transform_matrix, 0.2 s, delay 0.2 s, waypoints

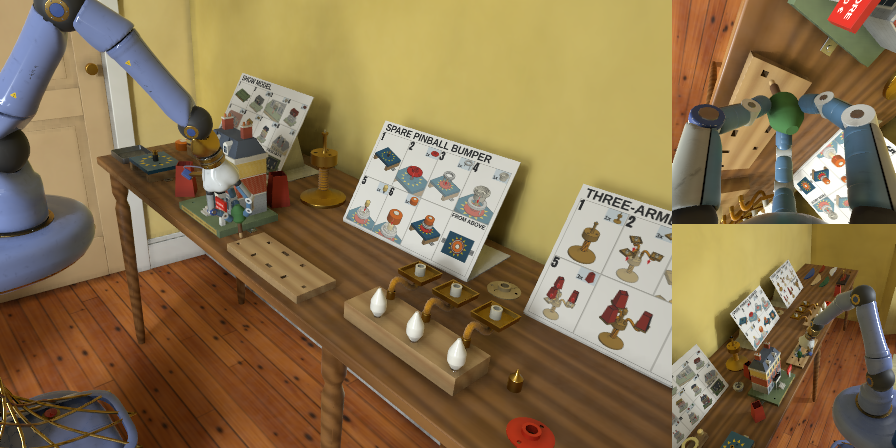R 532 -191 109, 37 2 -93, 93 3 37, 32, tips 0 -23 146, 22 12 146, -21 12 146. Base. Camera -68 -1307 701, 57 69 -44, 79 -62 4
matrix: -0.037 0.928 0.370 0.532 0.999 0.033 0.016 -0.191 0.002 0.371 -0.929 0.109; gripper: 0.032; thumb: 0.000 -0.023 0.146; index: 0.022 0.012 0.146; middle: -0.021 0.012 0.146
base: 0.000 0.000 0.000

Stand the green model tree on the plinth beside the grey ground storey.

matrix: -0.034 0.927 0.373 0.532 0.999 0.029 0.020 -0.189 0.008 0.374 -0.927 0.132; gripper: 0.018; thumb: 0.000 -0.020 0.145; index: 0.016 0.009 0.144; middle: -0.015 0.009 0.144
